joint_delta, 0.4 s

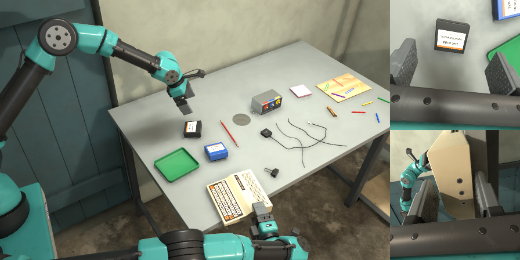R joints 16 74 46 72 82 147, 795 -211 21, 23 97 0, -1 0 -100, 50. L joints -2 41 86 -13 32 158, 760 259 160, 36 -22 -91, -51 -86 0, 94. Camera 312 -753 1038, 31 66 -68, 90 -43 -1

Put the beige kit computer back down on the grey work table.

R501500499499502501460
